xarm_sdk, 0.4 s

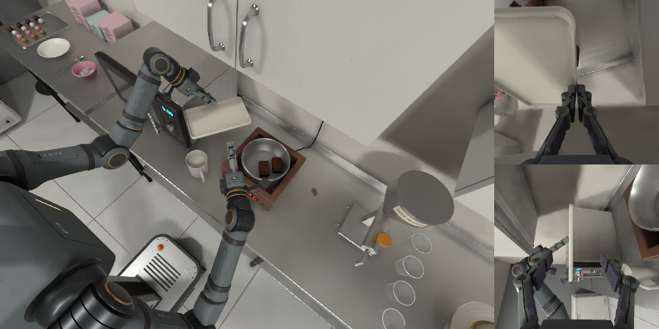R 558 -140 1210, 71 69 -15, -4 -18 -98, 80. L 684 64 1213, 46 -43 -78, 57 82 -11, 2. Camera 261 -368 1860, 40 23 -89, 60 -79 7
right.set_servo_cartesian([558.0, -140.0, 1209.6, -98.8, -5.7, -45.1])
right.set_gripper_position(642)
left.set_servo_cartesian([683.7, 63.8, 1213.5, -171.7, 38.1, 150.4])
left.set_gripper_position(17)

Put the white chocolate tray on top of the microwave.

right.set_servo_cartesian([545.3, -175.3, 1217.0, -98.6, -5.7, -45.2])
right.set_gripper_position(850)
left.set_servo_cartesian([697.7, 164.8, 1243.1, -174.0, 37.2, 162.2])
left.set_gripper_position(2)
